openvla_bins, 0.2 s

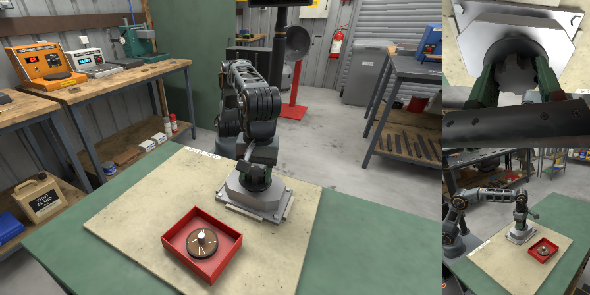R 88 67 561, 3 84 54, -97 -10 22, 51. Base. Camera 454, -3 -84 -54

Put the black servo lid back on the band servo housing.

128 130 130 129 159 148 111 128 128 128
